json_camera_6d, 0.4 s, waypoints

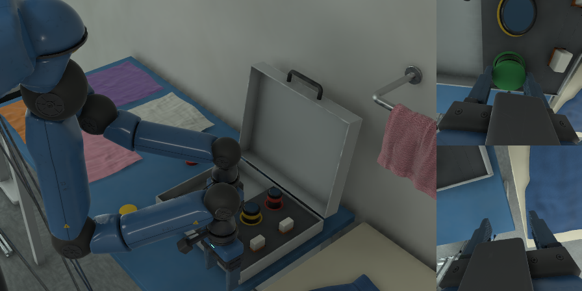R 8 290 1393, 0 79 61, 59 50 -64, 70. L 17 193 1579, 0 79 61, 59 50 -64, 57. Base. Camera 1198, 0 -79 -61
{"right": {"position": [0.008, 0.290, 1.393], "rotation": [0.810, -0.358, 0.464, 0.586, 0.497, -0.640], "gripper": 0.070}, "left": {"position": [0.017, 0.193, 1.579], "rotation": [0.811, -0.357, 0.464, 0.586, 0.497, -0.640], "gripper": 0.057}, "base": [0.000, 0.000, 0.000]}

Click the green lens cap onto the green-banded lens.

{"right": {"position": [0.008, 0.290, 1.393], "rotation": [0.810, -0.359, 0.464, 0.586, 0.497, -0.640], "gripper": 0.070}, "left": {"position": [0.017, 0.200, 1.584], "rotation": [0.811, -0.357, 0.464, 0.586, 0.497, -0.641], "gripper": 0.047}, "base": [0.000, 0.000, 0.000]}
